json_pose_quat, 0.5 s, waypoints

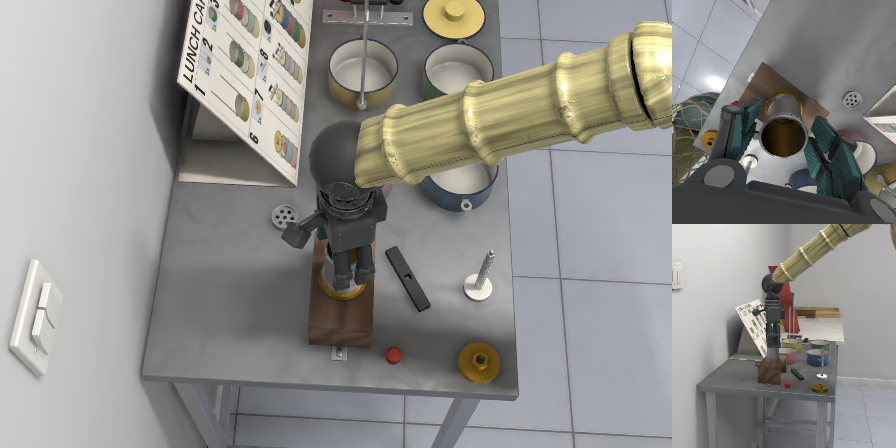R 739 -282 158, 0 0 -100, 39 -92 0, 66. Base. Camera 700 206 1157, 5 -47 -88, -99 -12 1
{"arm": {"position": [0.739, -0.282, 0.158], "rotation": [0.000, 0.980, 0.200, 0.001], "gripper": 0.066}, "base": [0.000, 0.000, 0.000]}

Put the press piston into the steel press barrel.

{"arm": {"position": [0.738, -0.283, 0.191], "rotation": [-0.001, 0.971, 0.240, 0.000]}, "base": [-0.001, 0.000, -0.001]}
